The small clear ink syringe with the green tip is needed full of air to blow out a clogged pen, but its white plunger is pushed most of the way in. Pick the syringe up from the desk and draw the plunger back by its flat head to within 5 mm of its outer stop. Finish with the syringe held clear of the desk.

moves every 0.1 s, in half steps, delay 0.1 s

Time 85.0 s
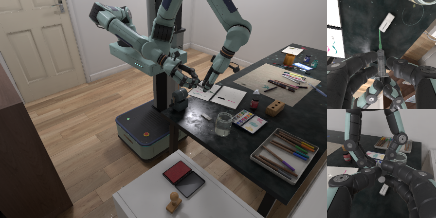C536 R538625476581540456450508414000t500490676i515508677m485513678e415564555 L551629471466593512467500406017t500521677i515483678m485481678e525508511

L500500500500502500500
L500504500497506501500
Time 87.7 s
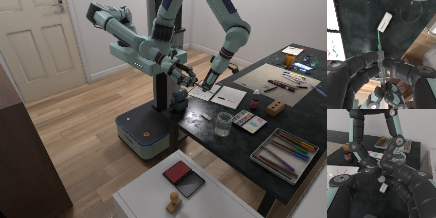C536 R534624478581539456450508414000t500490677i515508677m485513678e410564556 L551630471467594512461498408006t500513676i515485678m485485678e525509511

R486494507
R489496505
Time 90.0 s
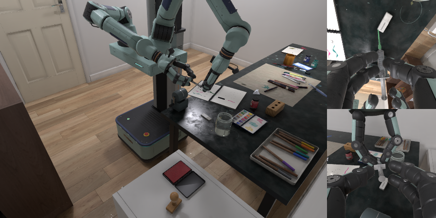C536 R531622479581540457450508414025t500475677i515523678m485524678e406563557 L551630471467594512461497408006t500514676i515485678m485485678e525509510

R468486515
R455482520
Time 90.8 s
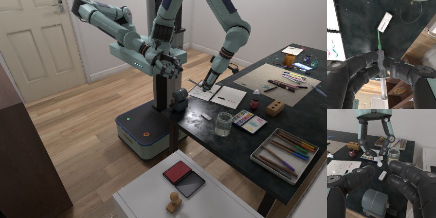C536 R515615486581539456449508414026t500475677i515523678m485524678e389557564 L551630471467594512461497408006t500514676i515485678m485485678e525509510

hold
hold
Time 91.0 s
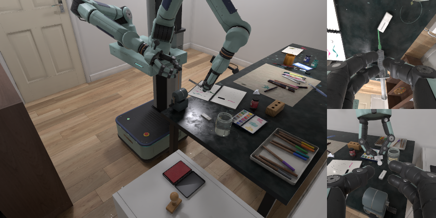C536 R514615487581540456450508414026t500475677i515523678m485524678e389556564 L551630471467594512461497408006t500514676i515485678m485485678e525509510

hold
hold
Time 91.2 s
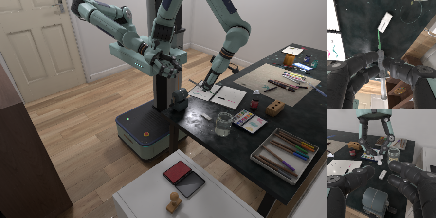C536 R514615487581540456450508414026t500475677i515523678m485524678e389556564 L551630471467594512461497408006t500514676i515485678m485485678e525509510

hold
hold
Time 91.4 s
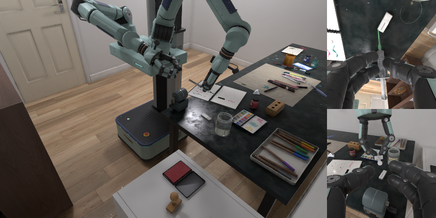C536 R514615487581540457450508414026t500475677i515523678m485524678e389556564 L551630471467594512461497408006t500514676i515485678m485485678e525509510

hold
hold
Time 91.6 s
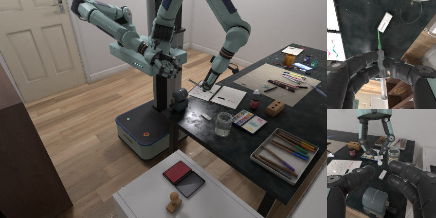C536 R514615487581540457450508414026t500475677i515523678m485524678e389556564 L551630471467594512461497408006t500514676i515485678m485485678e525509510

hold
hold
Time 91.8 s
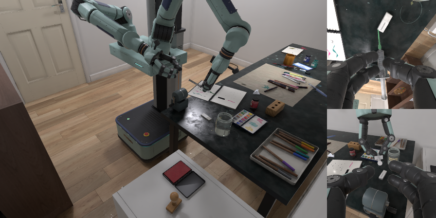C536 R514615487581540457450508414026t500475677i515523678m485524678e389556564 L551630471467594512461497408006t500514676i515485678m485485678e525509510

hold
hold
hold
hold
hold
hold
hold
Lm500517492
hold
hold
hold
hold
hold
hold
hold
hold
hold
hold
hold
hold
hold
hold
hold
hold
hold
hold
hold
hold
hold
hold
hold
hold
hold
Lt500482492m500517492
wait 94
Lm500518491
done
